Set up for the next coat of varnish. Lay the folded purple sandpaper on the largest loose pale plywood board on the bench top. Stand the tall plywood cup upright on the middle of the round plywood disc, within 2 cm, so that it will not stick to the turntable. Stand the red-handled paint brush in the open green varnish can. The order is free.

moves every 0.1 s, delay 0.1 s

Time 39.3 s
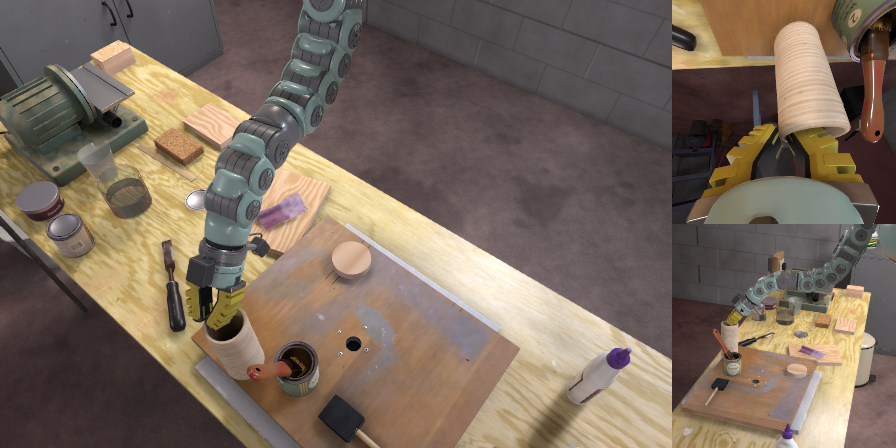C553 R451665334475577441589494455004e483620401

R500492500
hold
hold
hold
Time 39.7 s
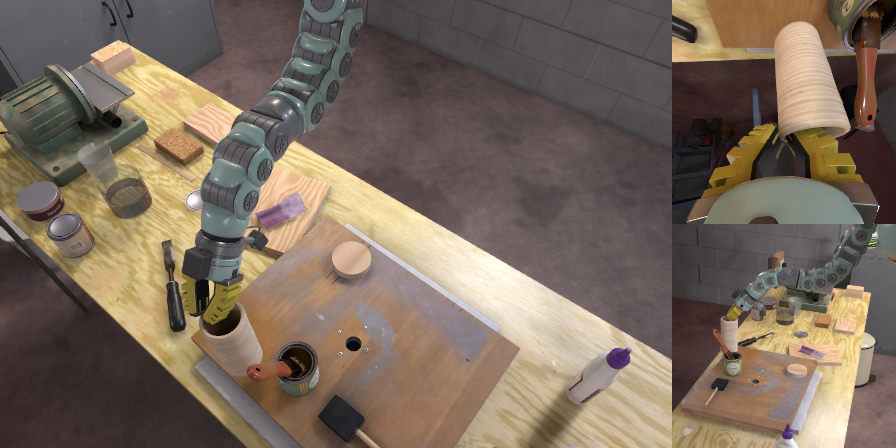C553 R451661334475577441589494455004e483619401

R506495505501496500500
R514491512503491500500
R522495520505485500500
R528499525505481501500
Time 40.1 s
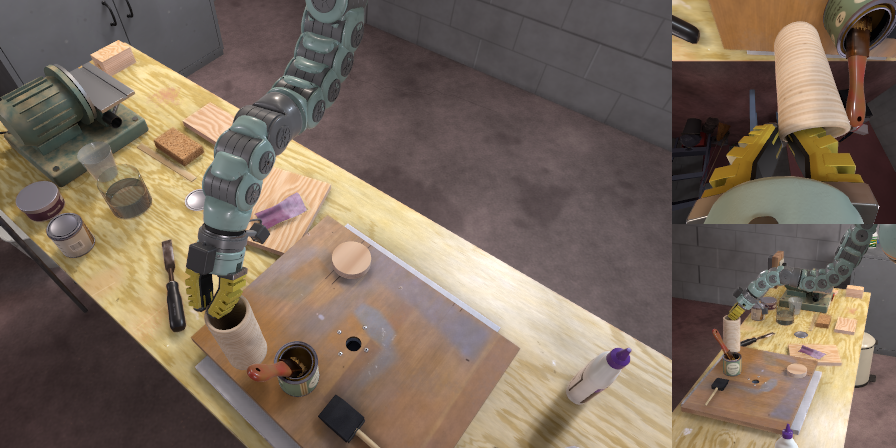C553 R454659336478578441592496460004e484619403

R532502530505477501500
R535503533505474500500e501506532
R537501534504473500500e500504532
R538500533502473500500
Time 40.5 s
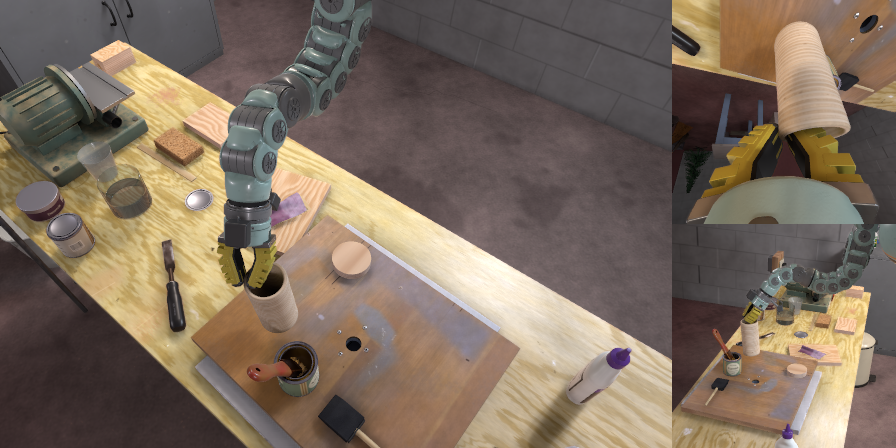C553 R467659349496582443600499491004e486622415

R538501534500473500500
R537502534499473499500
R537505534498473499500
R536507533497473499500
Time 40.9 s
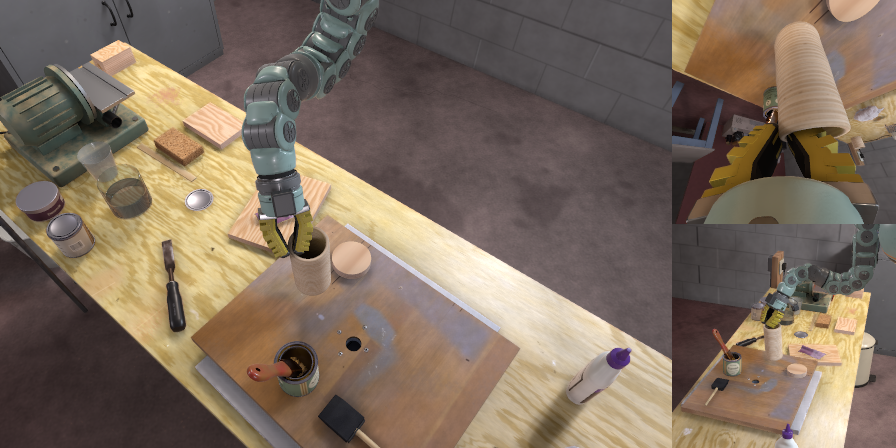C553 R483659363517583446595500530004e488623428

R532508530496477498500
R527507525495481498500
R520506519496485499500
R514505513497490499500
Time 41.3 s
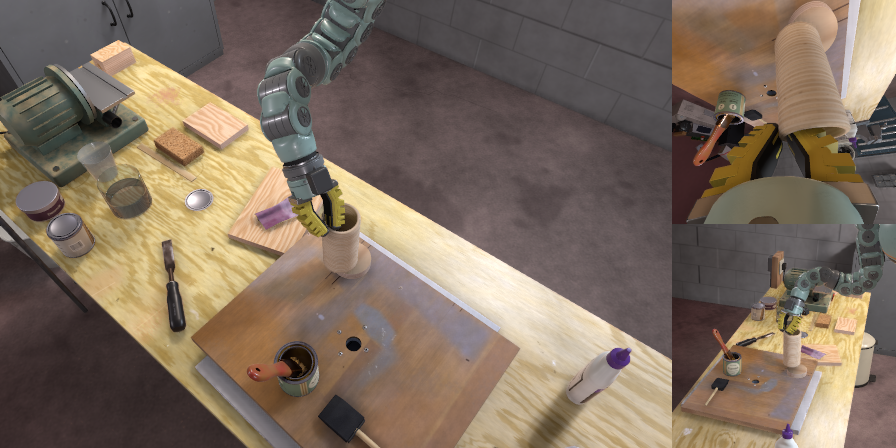C553 R497662376536579450580501560004e491624440

R508503507499495499500
hold
hold
hold
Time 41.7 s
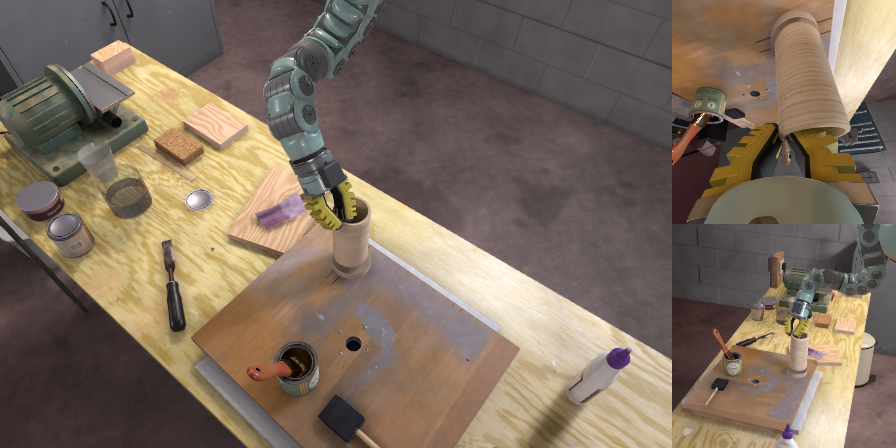C553 R501663379541578452574502567004e492625443

hold
R500501499
R501503498
R502504498
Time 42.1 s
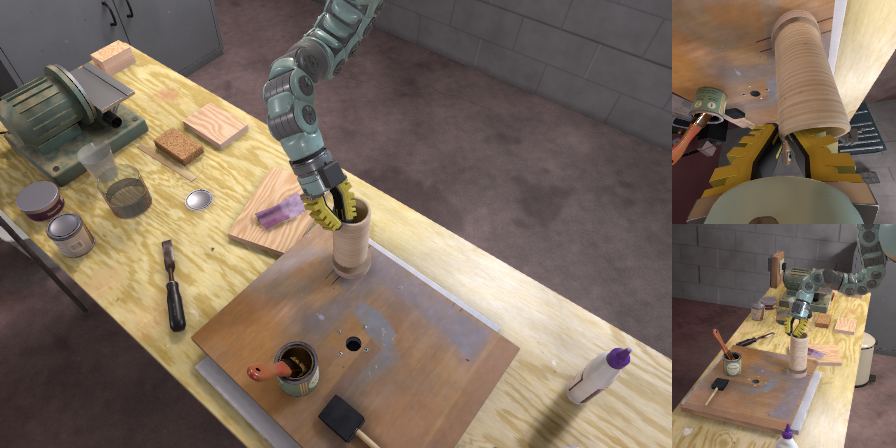C553 R501663379541578452574502567004e492625443

R502504499
R501504500
R500505500
R499505500
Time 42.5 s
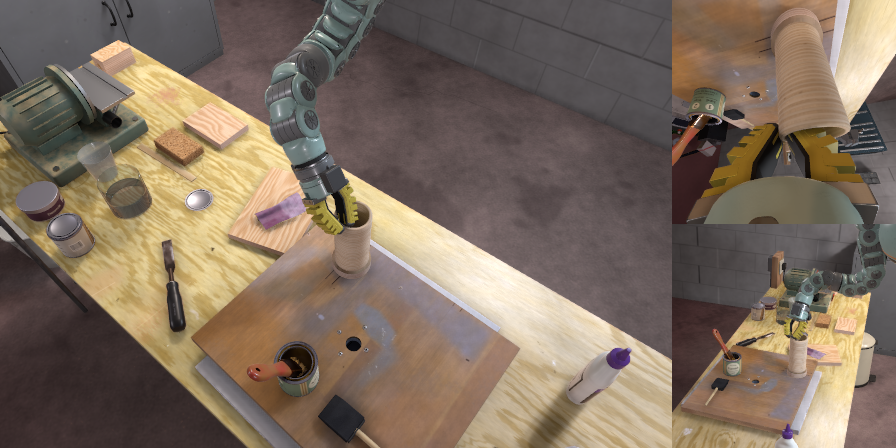C553 R502665378541578452574502567004e492625442

R500499501
hold
hold
hold
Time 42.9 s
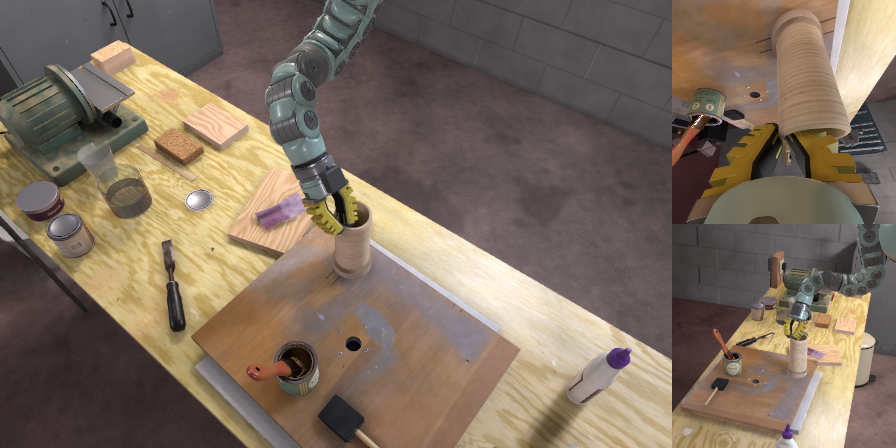C553 R501665379541578452574502567004e492625442

hold
hold
R500500500500500500518
hold
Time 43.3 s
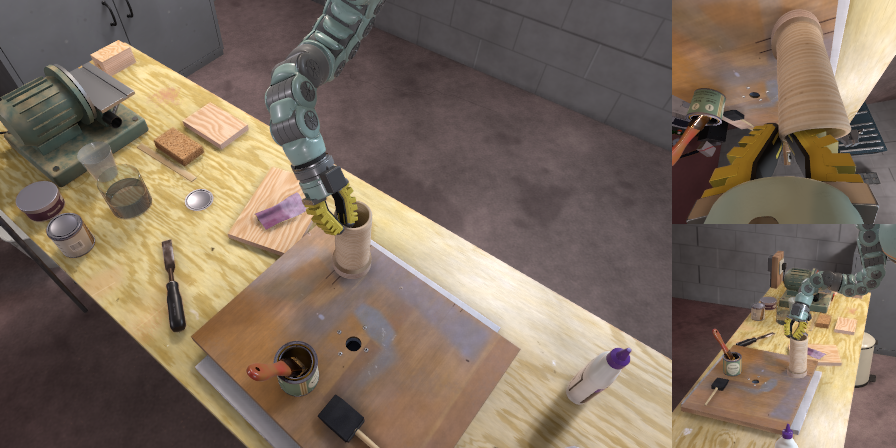C553 R501665378541578452574502567004e492625442

hold
hold
hold
hold
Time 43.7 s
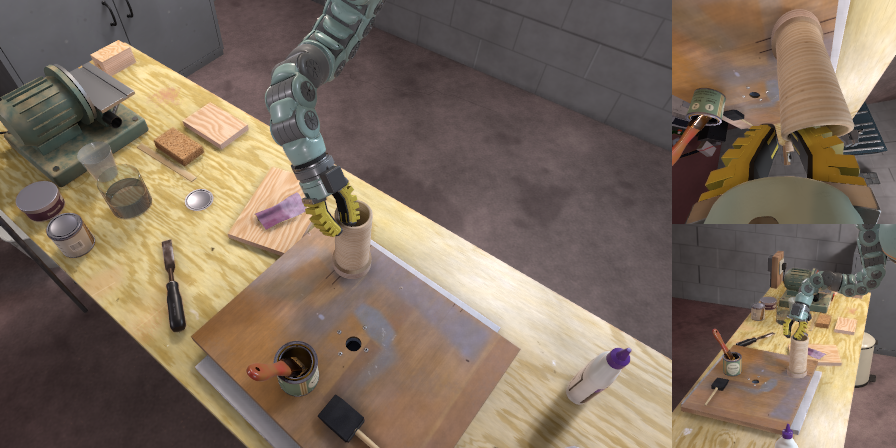C553 R501665378541578452574502567019e492625442

hold
hold
R499490501
R499479502498500500500
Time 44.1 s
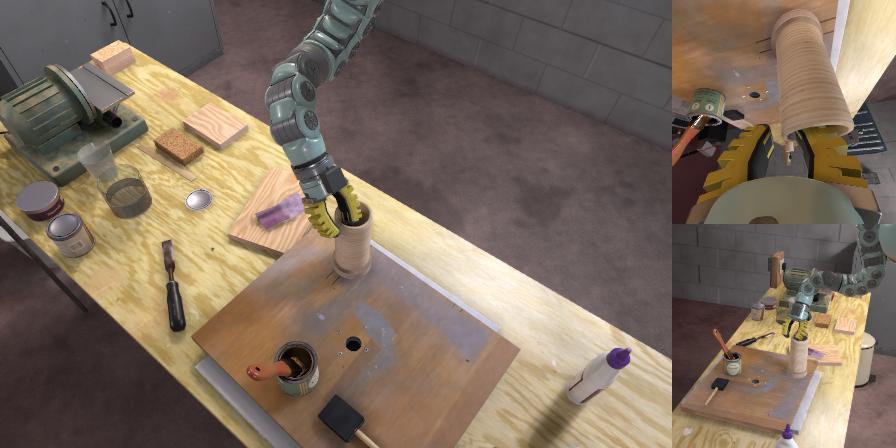C553 R501665378541578452574502567025e492625442

R499470504495501500500
R500468507492501500500
R500479505494501500500e502493512
R500493501e492495509
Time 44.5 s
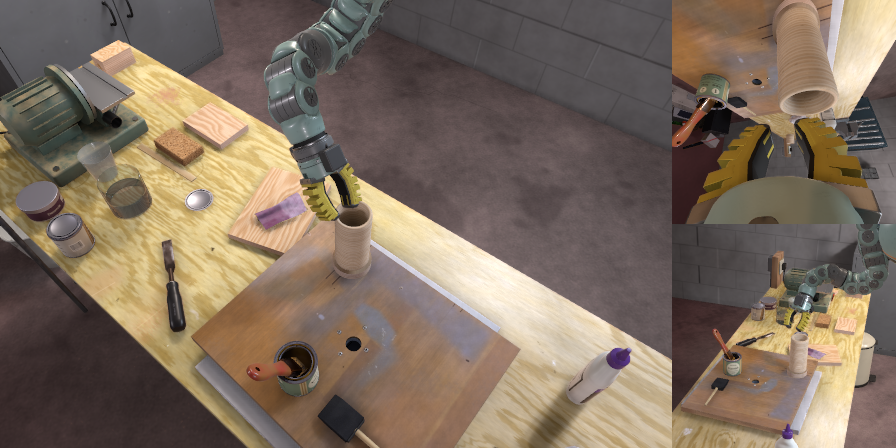C553 R501654380540575447575507566025e494622446

Re486495506
Re486494506
R500499500e486493505
Re486492505
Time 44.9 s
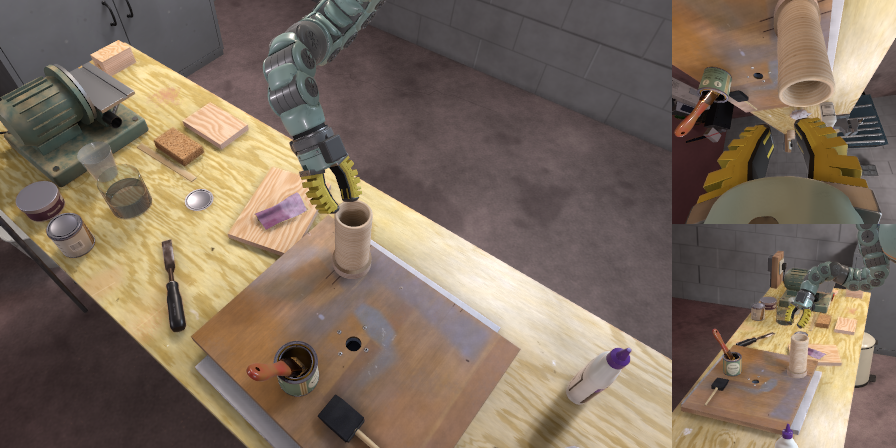C553 R501652381540573445575508565025e490620449

Re486492504
Re486491503
Re487490503
R499498501498501501540e490489506
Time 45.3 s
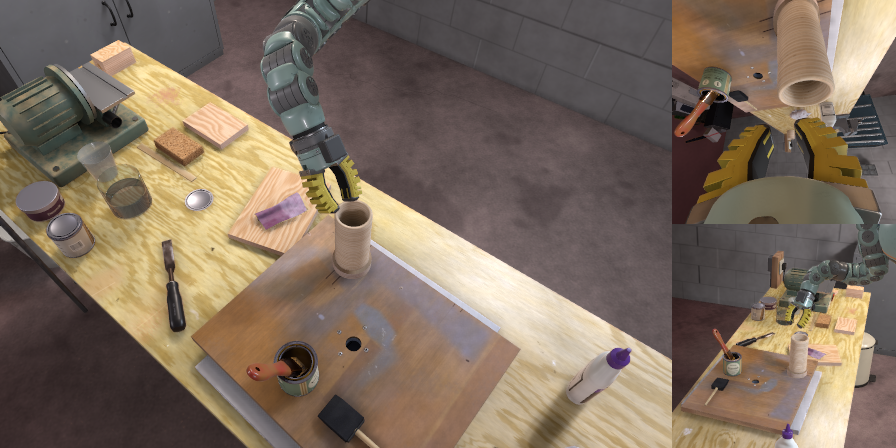C553 R501652381540573445575508565025e483616450

R499490506492502501540e502489519
R500484512487503500540
R501486512486503500540
R501492509488502500540
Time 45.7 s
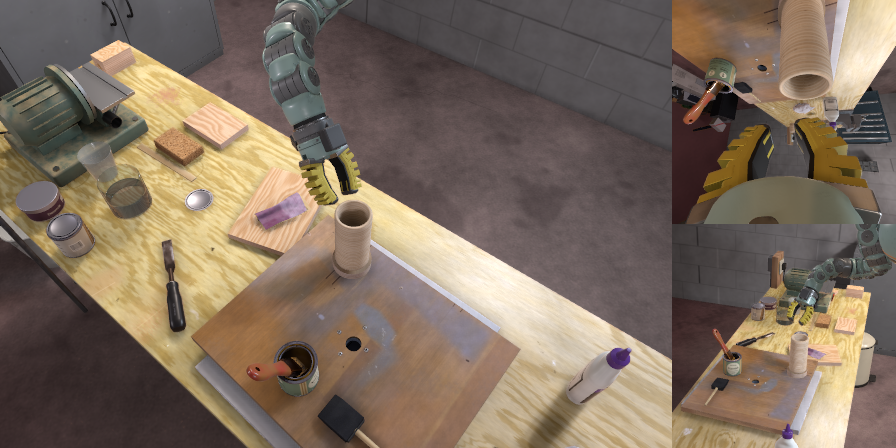C553 R501648383538568437577515562025e484612457

R500495506490502500540e516498516
R500497505494501500540e509497510
R500498503497501500536e504498505
R500499500
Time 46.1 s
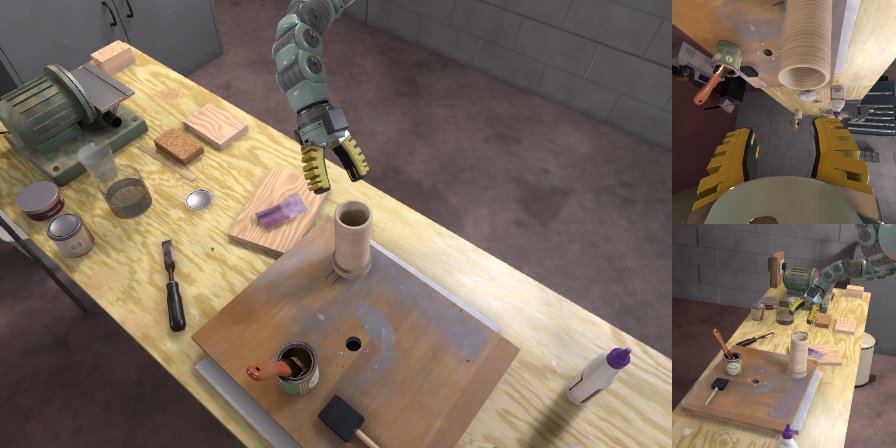C553 R501645386536558427579523557060e491611464

hold
hold
hold
hold
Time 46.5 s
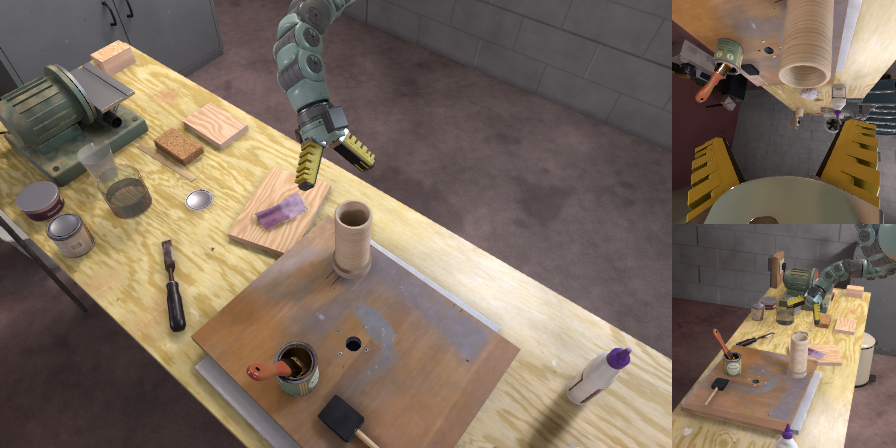C553 R501645386536557426579524556087e491611465

hold
hold
hold
hold
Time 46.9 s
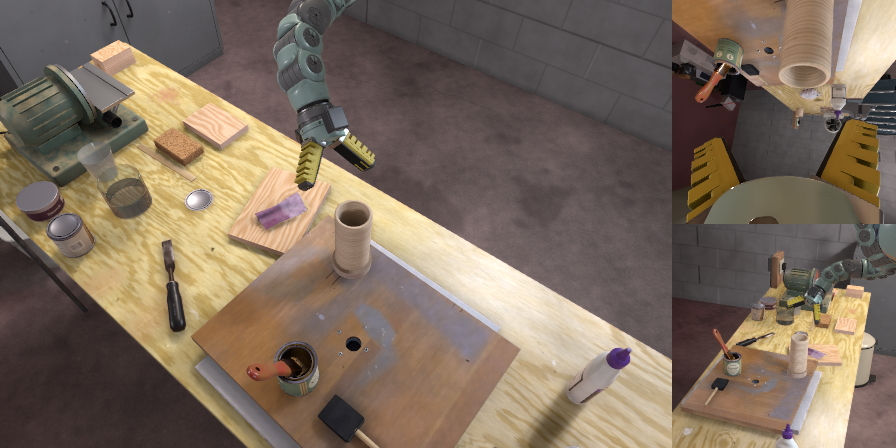C553 R501645386536557426579524557087e491611465

hold
hold
hold
hold
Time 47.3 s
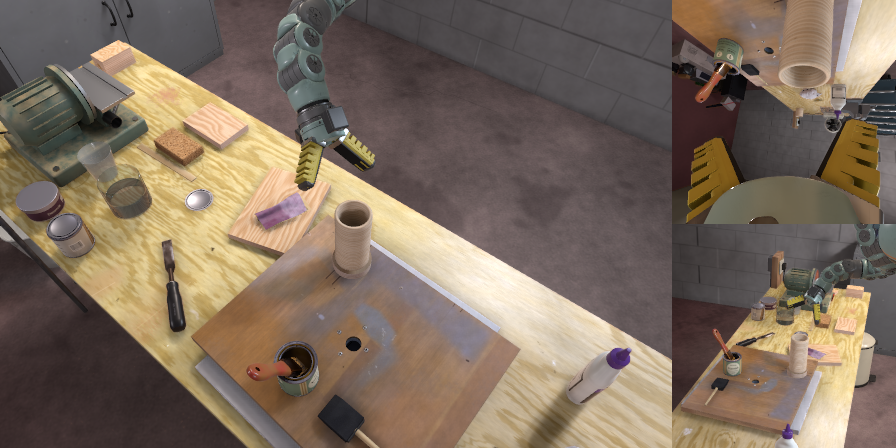C553 R501645386536557426579524557087e491611465

hold
hold
hold
hold
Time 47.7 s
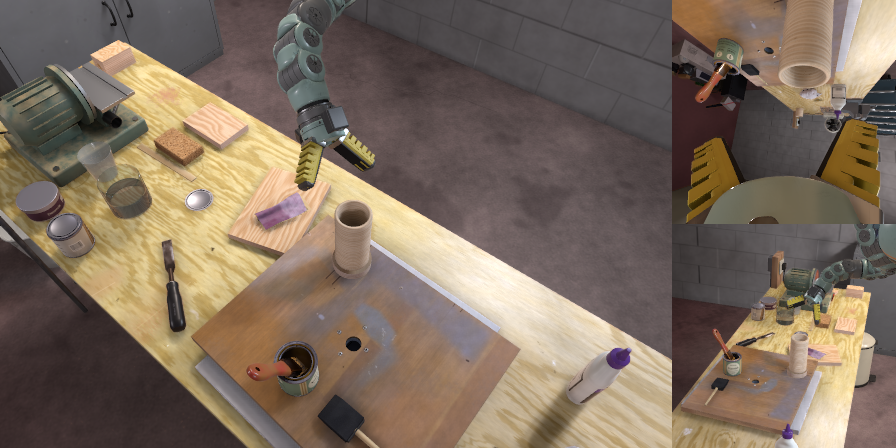C553 R501645386536557426579524557087e491611465

hold
hold
hold
hold
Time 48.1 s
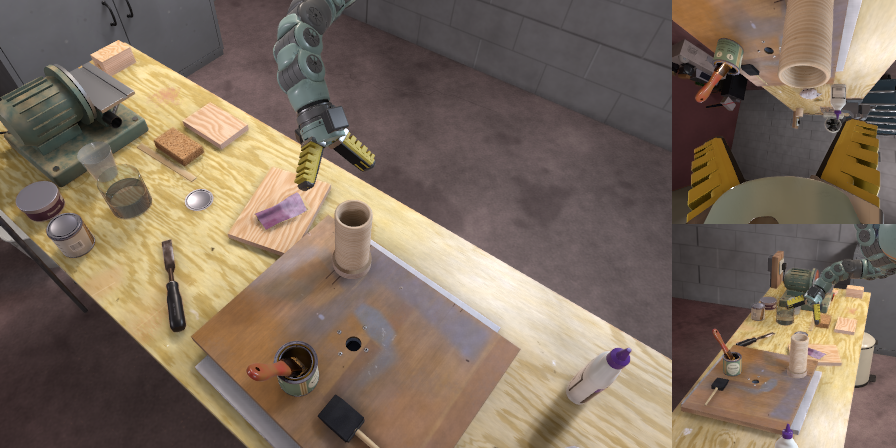C553 R501645386536557426579524557087e491611465

done
